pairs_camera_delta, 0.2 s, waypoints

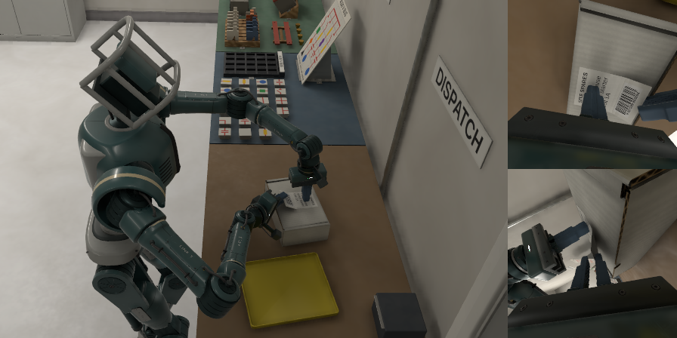R 89 93 1609, 58 -31 76, -34 75 56, 12. L 169 91 1640, 2 75 66, -98 15 -15, 0. Base. Camera 2125, 3 -75 -66

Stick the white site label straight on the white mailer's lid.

R: position x=-1 y=+2 z=-2 rotation rx=+0.1 ry=+0.0 rz=+0.1 | L: position x=+0 y=+2 z=+3 rotation rx=+0.1 ry=+0.0 rz=+0.0 grip=+2 | base forward=+0 left=+0 turn_left=+0.0
